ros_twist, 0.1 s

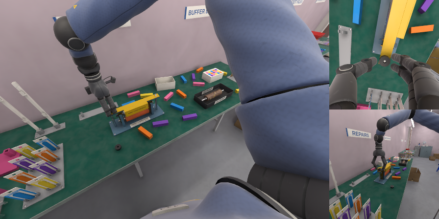R 665 76 916, 0 0 -100, -94 -34 0, 37, tips 0 -30 177, 15 28 178, -15 30 178. Base. Camera 132 -32 1370, 66 -26 -71, -36 -93 0

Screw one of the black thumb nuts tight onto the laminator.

twist: {linear: {x: 0.000, y: 0.004, z: -0.002}, angular: {x: 0.04, y: 0.00, z: 1.88}}
gripper: {position: 0.037}
thumb: {thumb_x: 0.000, thumb_y: 0.000, thumb_z: 0.000}
index: {index_x: 0.000, index_y: 0.000, index_z: 0.000}
middle: {middle_x: 0.000, middle_y: 0.000, middle_z: 0.000}
cmd_vel: {linear: {x: 0.000, y: 0.000}, angular: {z: 0.00}}
